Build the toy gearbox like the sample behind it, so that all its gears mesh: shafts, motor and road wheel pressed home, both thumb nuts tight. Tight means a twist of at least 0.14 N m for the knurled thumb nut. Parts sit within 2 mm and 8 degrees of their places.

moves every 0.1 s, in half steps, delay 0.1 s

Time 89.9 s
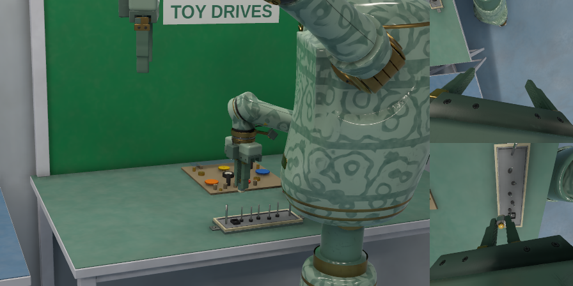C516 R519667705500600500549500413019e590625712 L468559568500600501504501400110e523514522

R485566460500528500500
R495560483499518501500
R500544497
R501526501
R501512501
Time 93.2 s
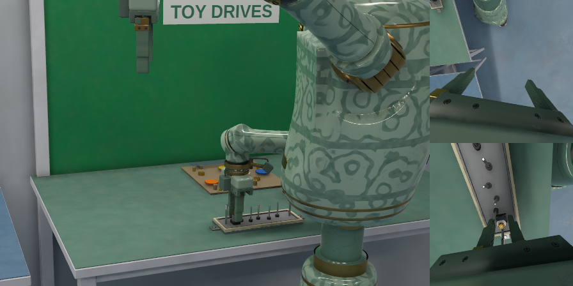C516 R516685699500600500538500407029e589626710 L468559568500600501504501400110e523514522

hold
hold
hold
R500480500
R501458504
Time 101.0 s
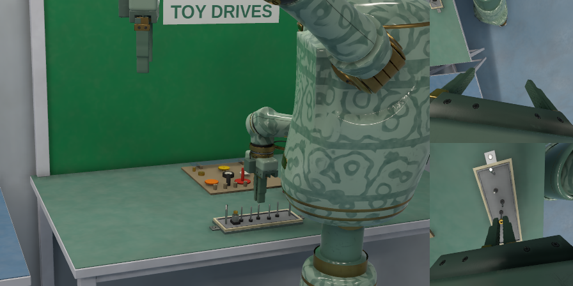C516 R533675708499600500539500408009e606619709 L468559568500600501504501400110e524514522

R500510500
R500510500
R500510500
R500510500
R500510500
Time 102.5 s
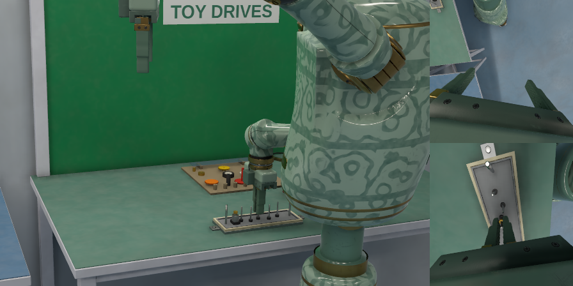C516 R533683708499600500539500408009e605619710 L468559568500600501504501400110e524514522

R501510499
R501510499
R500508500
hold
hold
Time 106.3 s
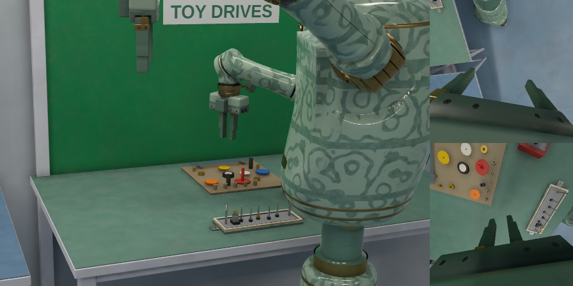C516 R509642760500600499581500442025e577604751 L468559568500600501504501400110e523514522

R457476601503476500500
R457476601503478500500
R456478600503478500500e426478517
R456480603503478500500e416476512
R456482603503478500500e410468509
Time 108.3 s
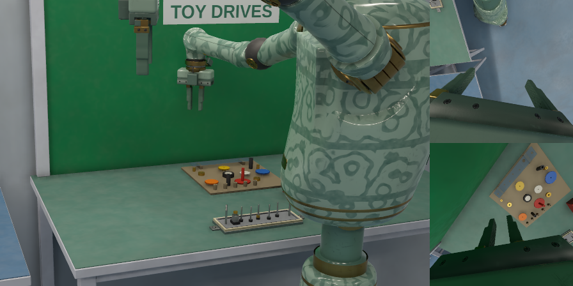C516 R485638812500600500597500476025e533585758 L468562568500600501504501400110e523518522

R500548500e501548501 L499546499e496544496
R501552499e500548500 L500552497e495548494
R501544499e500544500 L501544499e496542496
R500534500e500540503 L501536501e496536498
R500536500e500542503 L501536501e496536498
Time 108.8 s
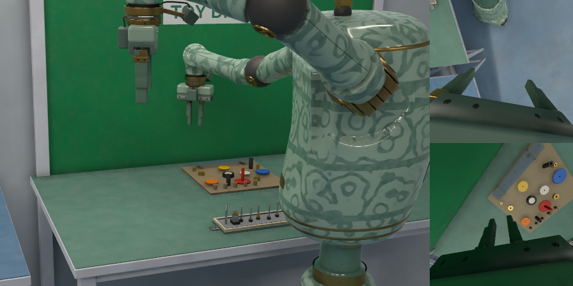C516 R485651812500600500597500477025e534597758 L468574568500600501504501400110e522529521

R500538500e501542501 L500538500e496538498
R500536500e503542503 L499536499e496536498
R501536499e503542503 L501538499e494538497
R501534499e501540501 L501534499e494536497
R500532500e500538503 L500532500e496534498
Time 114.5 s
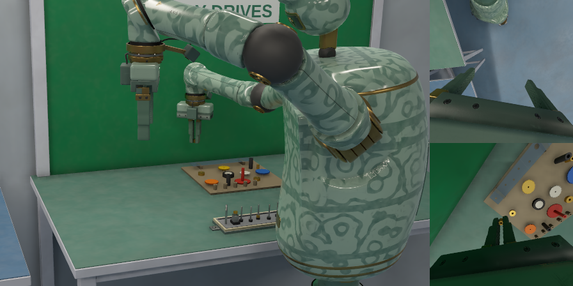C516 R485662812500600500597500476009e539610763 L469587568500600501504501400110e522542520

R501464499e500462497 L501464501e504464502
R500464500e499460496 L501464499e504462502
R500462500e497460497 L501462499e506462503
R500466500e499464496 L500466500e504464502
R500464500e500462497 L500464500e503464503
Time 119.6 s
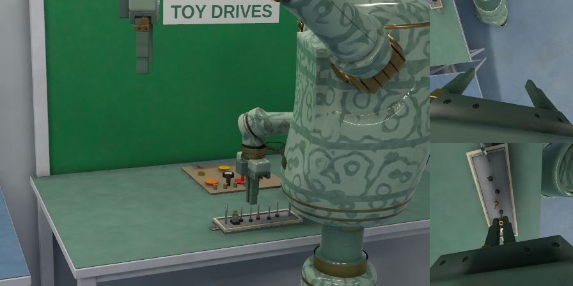C516 R527674703500600500542500409009e595616730 L468559568500600501504501400110e524513523

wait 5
R500502500
R499506499
R499510499
R500510500
R500510500
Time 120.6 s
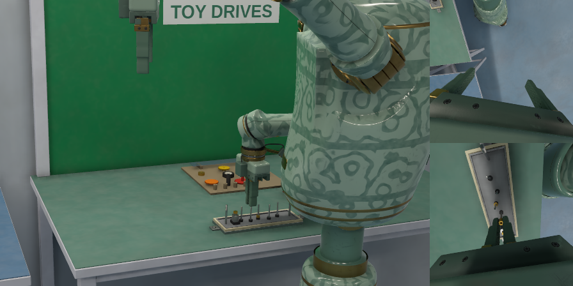C516 R527676703500600500542500409009e595616730 L468559568500600501504501400110e524513523

R500510500
R500510500
R500510500
R500510500
R500508500
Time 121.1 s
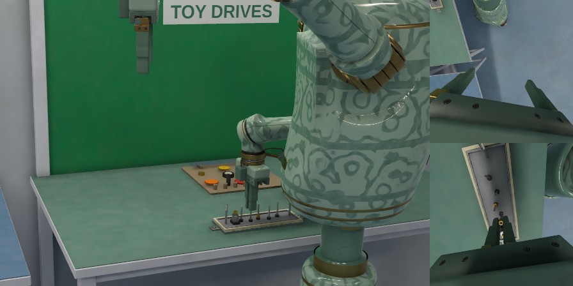C516 R527679703500600500542500409009e594616730 L468559568500600501504501400110e524513523

R501508499
R501510499
R501510501
R500510500
R500510500
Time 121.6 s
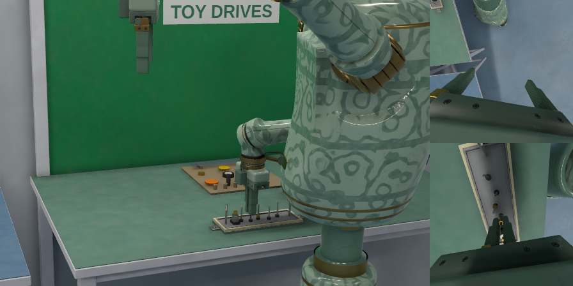C516 R527682703500600500542500409009e594617729 L468559568500600501504501400110e524513523

R500510500
R501508501
R500508500
R500510500
R500510500
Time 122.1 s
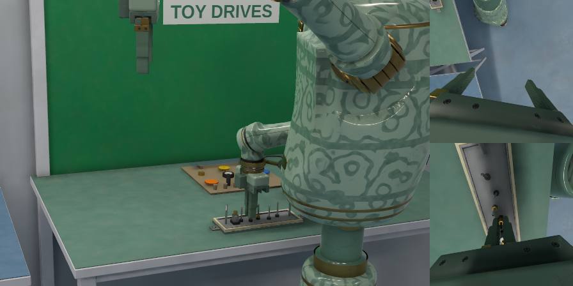C516 R527685703500600500542500409009e594617729 L468559568500600501504501400110e524513523

R500508500
hold
hold
R503500500500502500511
hold
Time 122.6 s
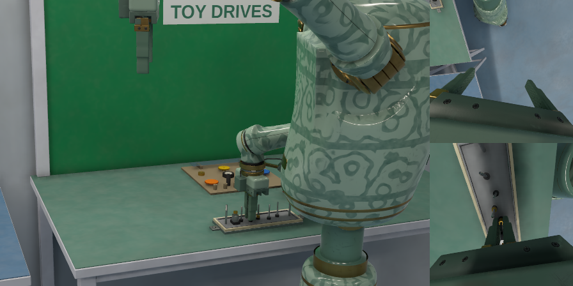C516 R527686703500600500541500409020e594617729 L468559568500600501504501400110e524513523

R500500500
hold
hold
R500496500
R500484500
R501470501
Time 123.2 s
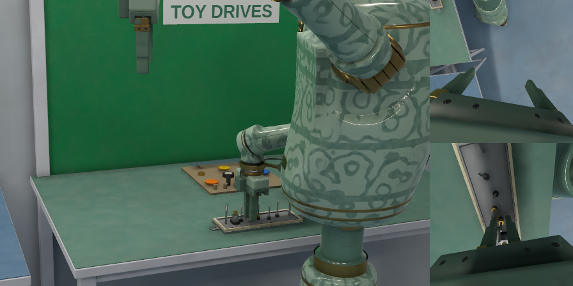C516 R527685703500600500541500409020e594617729 L468559568500600501504501400110e524513523

R501444507500510500500e513496499
R502418514500522500500
R504408534500528500500
R506410554500530500500
R509422575501530499500
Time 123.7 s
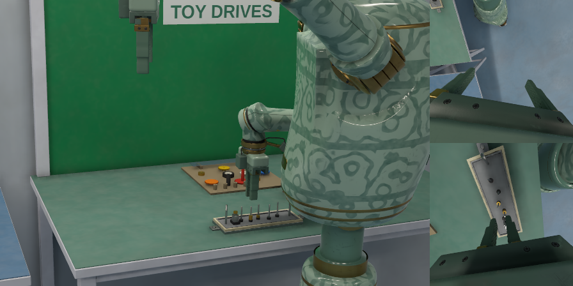C516 R528666708499600499526500403020e597613732 L468559568500600501504501400110e524513523

R512436590501528499500e518458543
R511448598500528500500e522456536
R513456602500530500500e523458531
R514464607501530499500e519464523
R514472610501528499500e515472516
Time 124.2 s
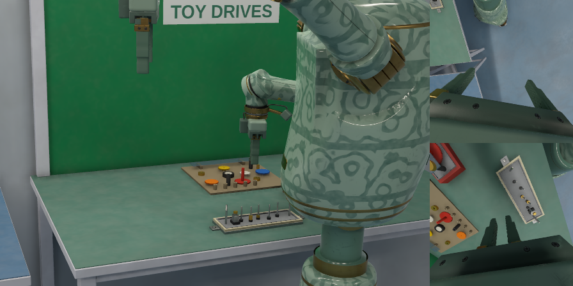C516 R530651734499600499499499400020e603602741 L468559568500600501504501400110e524513523

R514476612501528499500e508478514
R514480612500528500500e502482514
R515484611500528500500e495486515
R515488611501528499500e489490518
R514490612503528500500e481492520
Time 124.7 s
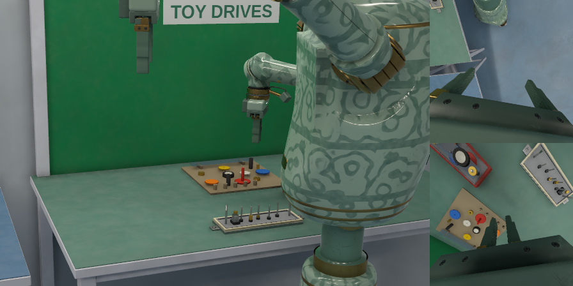C516 R533645763499600499473499404020e603598746 L468559568500600501504501400110e524513523

R514492612503528500500e476492522
R514496612501530499500e468494524
R514498612501530499500
R514502612501528499500
R514504612503528500500
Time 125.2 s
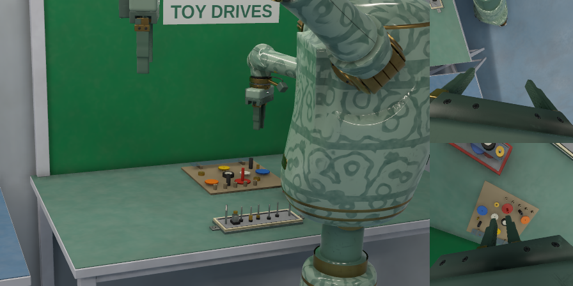C516 R536644794499600498448498414020e593595753 L468559568500600501504501400110e524513523

R515510611503528500500
R514514604504526499500
R511518577503516497500
R508520547
R505518523
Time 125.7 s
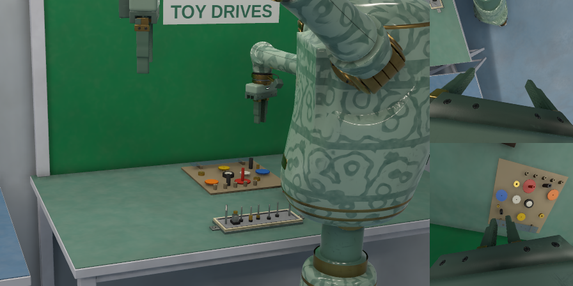C516 R539648819499600498432498427020e579590760 L468559568500600501504501400110e524513523

R502512509
R501506501503500500500
hold
hold
hold
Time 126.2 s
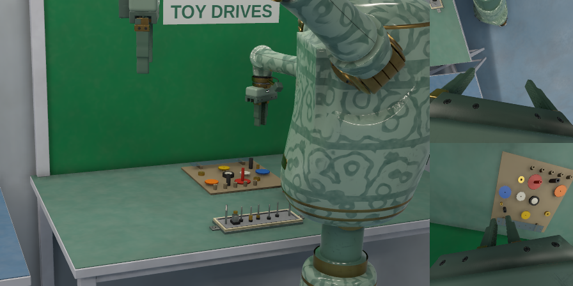C516 R539650821499600500432499427020e579591760 L468559568500600501504501400110e524513523

R500502500 L500504500
R500514500e496516498 L500514500e499516499
R500528500e497530500 L499528499e496532498
R501542499e499538501 L499542499e494542497
R500550500e497538500 L500552500e495546494
R500546500e496536501 L500548500e495544494
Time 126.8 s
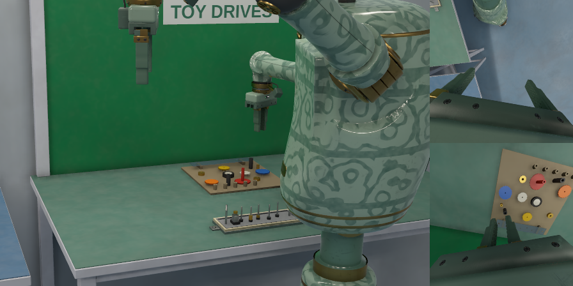C516 R539657821500600500432500427020e578598760 L468567568500600501504501400110e523521522

R500536500500500500500e499534501 L501538499e496538498
R500536500e499536501 L501536499e496538498
R500540500e499538501 L500540500e494542497
R501540499e500538500 L500538500e494540497
R500536500e500536500 L500536500e496538498
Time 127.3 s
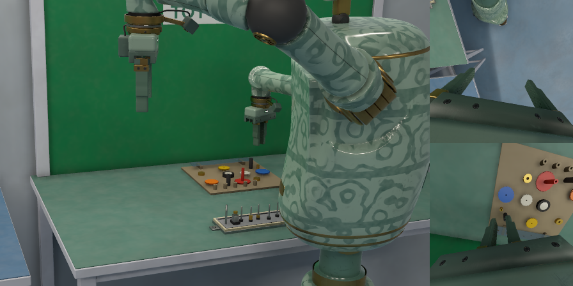C516 R539669821500600500432500427020e578608760 L468578568500600501504501400110e522533521

R500538500e499536501 L501538499e494540497
R500540500e499536501 L501540499e496542496
R500536500e500536500 L501534499e496538496
R500526500e503532500 L503524500e499532499
R501512499e504516502 L503510500e500518500
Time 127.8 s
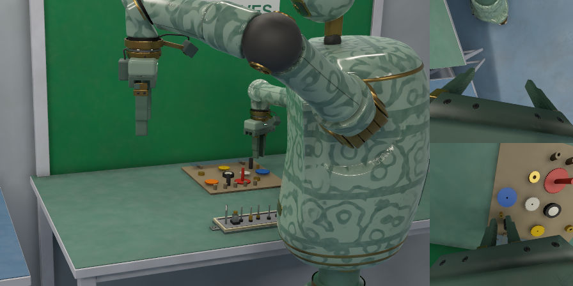C516 R539679821500600500432500427020e578618760 L468588568500600501504501400110e521543519

L503502500
hold
hold
hold
R500512503
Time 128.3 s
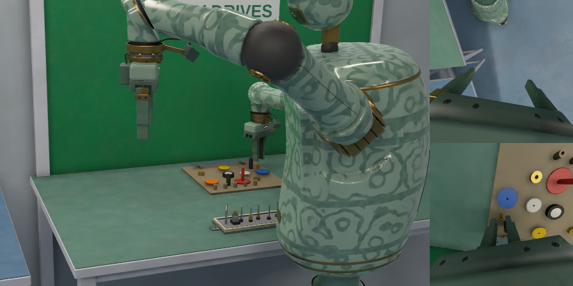C516 R539680821500600500432500427020e578618760 L468589568500600501504501400110e521543519

R500522503
R501532501
R501534501
R500526500
R501514499
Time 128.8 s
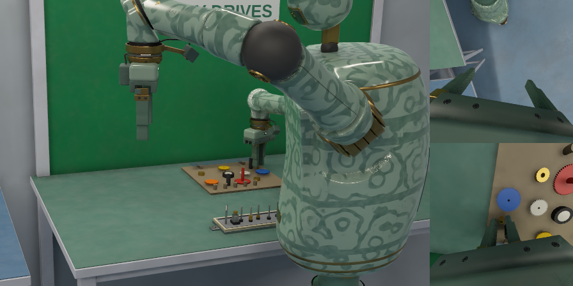C516 R539687821500600500432500427020e575620760 L468589568500600501504501400110e521543519

R501506499
hold
hold
R500500500500500500481
hold
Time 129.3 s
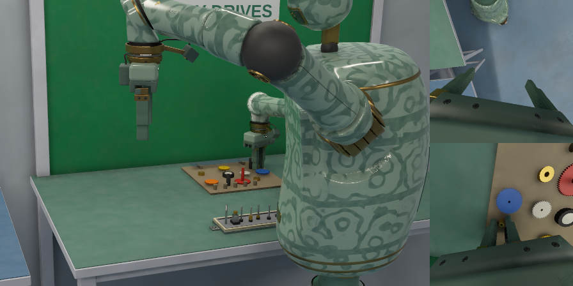C516 R539688821500600500432500427011e575620760 L468589568500600501504501400110e521543519

hold
hold
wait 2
R500494500 L501494499
R500484500e503486500 L503484500e504484502
R500470500e504470502 L503470500e506468503
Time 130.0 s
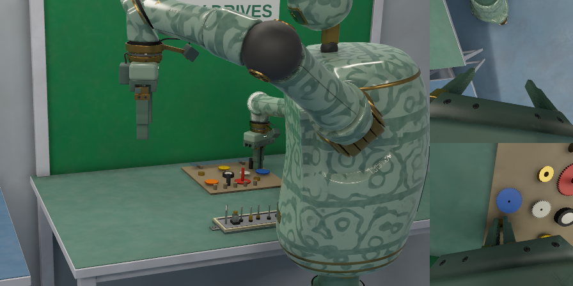C516 R539687821500600500432500427009e575619760 L468588568500600501504501400110e522542520

R500458500e506458503 L503456500e507458505
R501452499e507458502 L503450500e505456506
R501452499e507458502 L500452500e505456506
R501458499e504460502 L499458499e504458504
R500460500e503460500 L500462497e506460503
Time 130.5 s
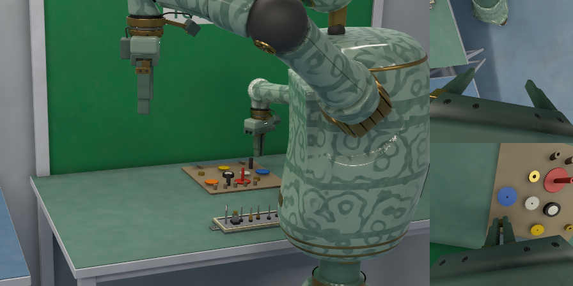C516 R539675821500600500432500427009e577608760 L468575568500600501504501400110e523530521

R500460500e501460501 L501462499e506460503
R501460501e503460500 L500462500e503462503
R501462501e501462501 L500462500e503462503
R500464500e503462500 L500464500e503464503
R500462500e503462500 L500464500e503464503
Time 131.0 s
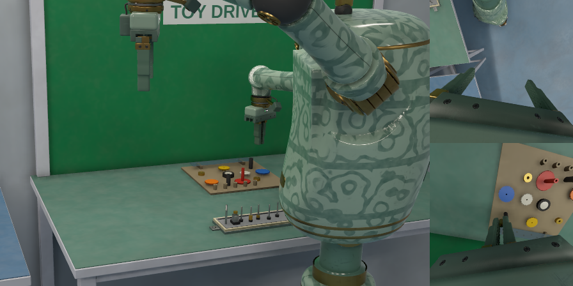C516 R539664821500600500432500427009e577597761 L468565568500600501504501400110e524520523

R501462499e501464499 L500464500e501464501
R501470499e497464500 L499470499e500466500
R500484500e496474498 L499484499e499476499
hold
hold
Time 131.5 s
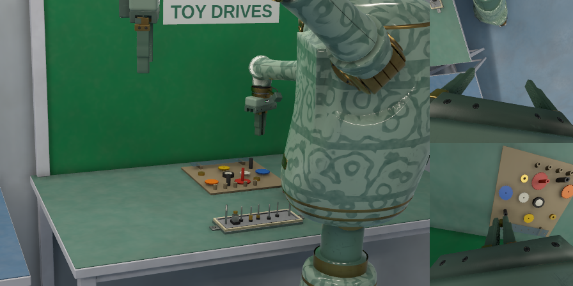C516 R539658821500600500432500427009e576590761 L468559568500600501504501400110e524513523

hold
hold
hold
R499498487
R494498470500498500500
R491500443500488500500
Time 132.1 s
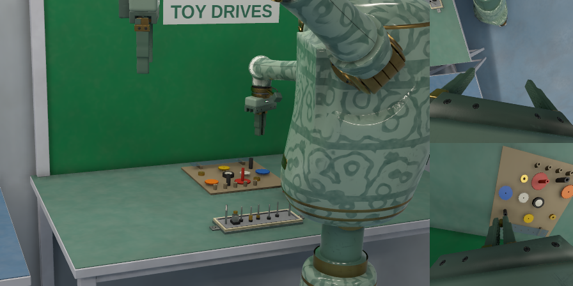C516 R539658819500600500432500427009e579591760 L468559568500600501504501400110e524513523

R486500420499476501500
R484500403499472501500
R483502393497470500500
R482504389497470500500
R481504390497470500500
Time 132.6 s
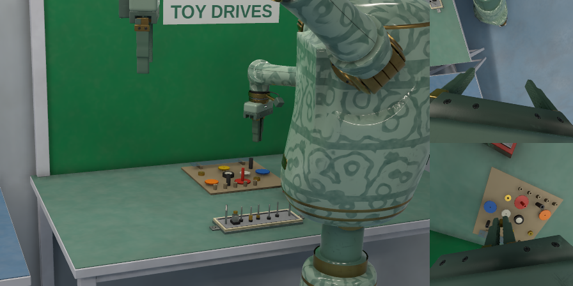C516 R535658796500600501450500413009e594596752 L468559568500600501504501400110e524513523

R481504390497470500500
R481504390497470500500e525512477
R481504390499470501500
R481504390499470501500
R482506392497470500500
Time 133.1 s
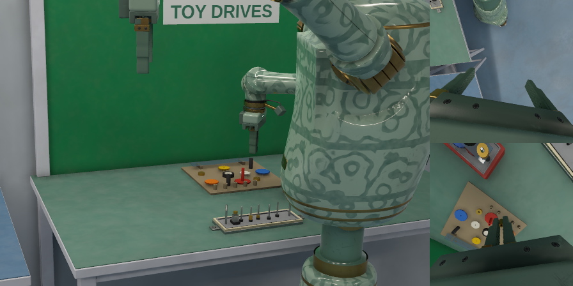C516 R531659767499600501476501403009e601598747 L468559568500600501504501400110e524513523

R482508392497470500500e496512490
R481508390497470500500e491518490
R481508390499470501500e483520494
R482510392500470500500e476522498 L500500500
R481512393500470500500e468526494
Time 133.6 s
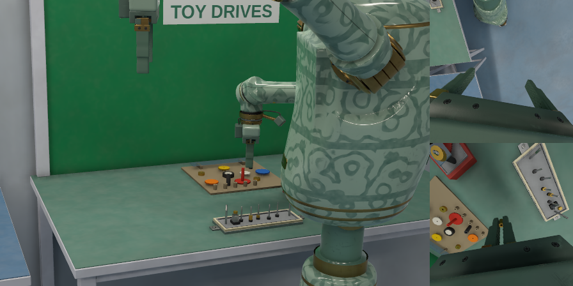C516 R526661737499600500504500400009e598602745 L468559568500600501504501400110e524513523

R481516393497470500500e462534488
R482520394497470500500e457542480
R482528400499470501500e459546470
R484534412499472501500e465544462
R491536440497482500500
